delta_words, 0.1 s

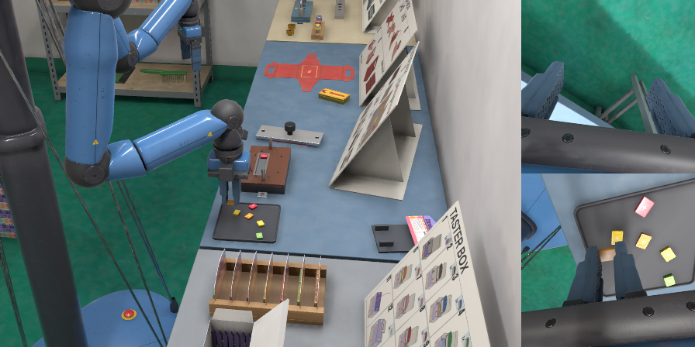R -81 912 1320, 1 100 0, 99 0 -14, 18. L -229 830 1972, 0 100 0, -40 0 92, 94. Base. Camera 965, -1 54 84, 100 1 0

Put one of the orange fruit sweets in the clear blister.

R right 27 up 17 away 38 ccw 1 close 3 L right 1 down 1 B500500500
